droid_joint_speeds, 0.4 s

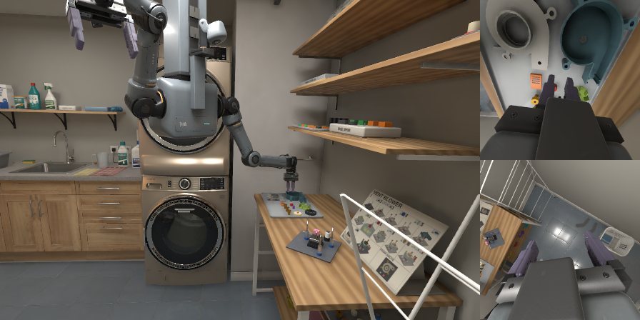R joints 153 -1 114 79 75 40 -165, 508 -500 1645, 43 0 -90, 0 -100 0, 94. L joints 9 20 76 66 24 -86 36, 158 744 981, 5 1 -100, 68 73 4, 23. Torso joints 778. Base. Camera 1111 -682 1515, -71 68 -19, 69 72 3

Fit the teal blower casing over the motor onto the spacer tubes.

[0.00, 0.00, 0.00, 0.00, 0.00, 0.00, 0.00, 0.00, -0.03, 0.39, 0.30, -0.66, -0.12, 0.27, 0.02, 0.76, 0.000, 0.000, 0.000, 0.000]
